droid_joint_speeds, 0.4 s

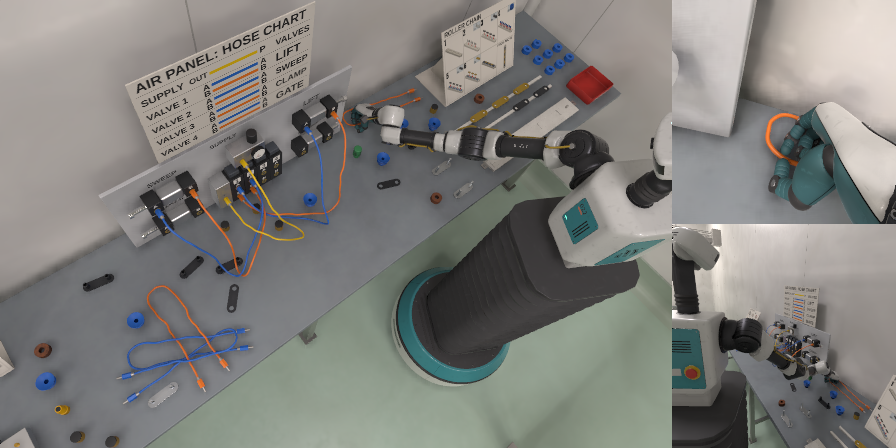R joints 30 35 30 -2 -32 72, 468 -687 855, 28 -1 -96, 24 -97 8, 1, tips 18 32 104, 19 53 108, 6 43 74, -10 40 66, -22 40 59. Torso joints 462. Base. Camera 889 374 2301, -17 -40 -90, -98 17 11

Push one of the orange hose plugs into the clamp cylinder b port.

[0.01, 0.00, -0.01, 0.00, 0.01, 0.00, 1.00, 0.005, 0.041, -0.014, 0.005, -0.022, -0.021, 0.000, 0.000, -0.008, 0.000, -0.001, -0.009, 0.002, 0.001, -0.007, 0.000, 0.000, 0.000, 0.000]
